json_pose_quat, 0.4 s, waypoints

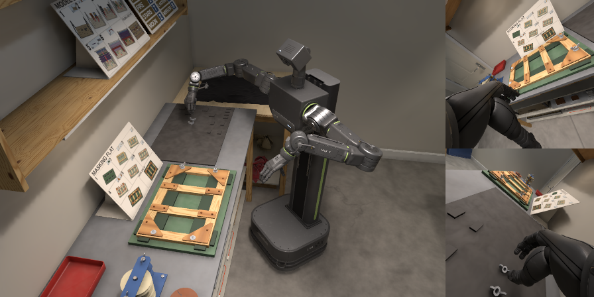R 406 -540 105, -1 0 -100, 75 67 0, 28, tips 12 19 105, 20 60 105, 5 59 106, -8 34 55, -18 33 50. L 421 330 227, 0 0 -100, -96 26 0, 81, tips 13 10 103, 18 -89 104, 3 -90 105, -11 -90 102, -24 -88 86. Base. Camera 1125 1256 1243, -36 -71 -60, -88 48 -3
{"right": {"position": [0.406, -0.540, 0.105], "rotation": [0.003, -0.408, -0.913, -0.001], "gripper": 0.028, "thumb": [0.012, 0.019, 0.105], "index": [0.020, 0.060, 0.105], "middle": [0.005, 0.059, 0.106], "ring": [-0.008, 0.034, 0.055], "little": [-0.018, 0.033, 0.050]}, "left": {"position": [0.421, 0.330, 0.227], "rotation": [0.000, -0.607, 0.795, 0.000], "gripper": 0.081, "thumb": [0.013, 0.010, 0.103], "index": [0.018, -0.089, 0.104], "middle": [0.003, -0.090, 0.105], "ring": [-0.011, -0.090, 0.102], "little": [-0.024, -0.088, 0.086]}, "base": [0.000, 0.000, 0.000]}

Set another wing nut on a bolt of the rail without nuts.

{"right": {"position": [0.399, -0.580, 0.053], "rotation": [0.000, -0.344, -0.939, 0.003], "little": [-0.017, 0.033, 0.049]}, "left": {"position": [0.421, 0.331, 0.226], "rotation": [-0.001, -0.612, 0.791, 0.001]}, "base": [0.000, 0.001, 0.000]}
